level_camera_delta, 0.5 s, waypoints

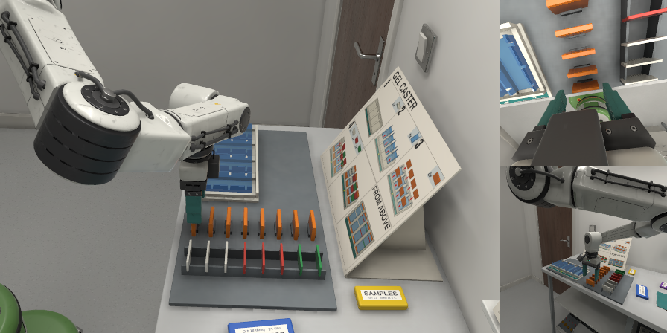R -80 637 782, 0 100 1, 0 1 -100, 70. Base. Camera 707, 3 57 82, 100 -5 0

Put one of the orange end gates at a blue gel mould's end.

R498523497499500500500 B500500500
